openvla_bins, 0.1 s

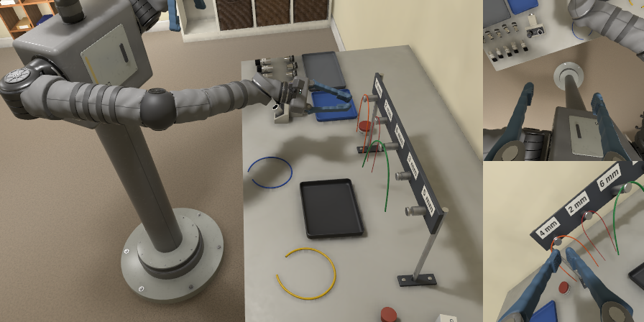R 305 -171 1119, 99 16 -1, -16 95 -28, 11. L -152 -413 1090, 10 69 71, -44 68 -59, 124. Camera 1752, -11 -69 -71

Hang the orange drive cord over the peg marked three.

128 125 131 130 127 129 23 128 128 128 128 128 128 255
